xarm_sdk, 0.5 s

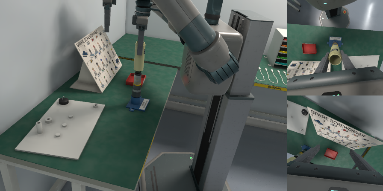R 507 -362 326, 0 0 -100, 0 -100 0, 128. L 340 -79 296, 0 0 -100, 10 99 0, 46. Camera 440 1066 701, -10 -87 -49, -99 7 8
right.set_servo_cartesian([507.0, -362.0, 325.9, 180.0, 0.1, 0.0])
right.set_gripper_position(850)
left.set_servo_cartesian([339.7, -79.3, 296.3, -179.9, 0.1, 174.2])
left.set_gripper_position(308)

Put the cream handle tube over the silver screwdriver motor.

right.set_servo_cartesian([507.0, -362.1, 325.8, 180.0, 0.1, -0.1])
left.set_servo_cartesian([340.4, -79.8, 228.2, -179.9, 0.2, 174.2])
left.set_gripper_position(242)
